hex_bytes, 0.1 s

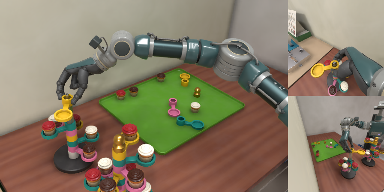R -202 532 773, -30 80 -52, -87 0 50, 26, tips 14 27 124, 23 68 125, 6 68 125, -10 43 56, -22 42 51. Base. Camera 778, 2 56 83, 100 -4 0

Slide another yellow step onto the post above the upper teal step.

7A0801884800800800E388007E780D80080080080080D80D800800800800800800800800800
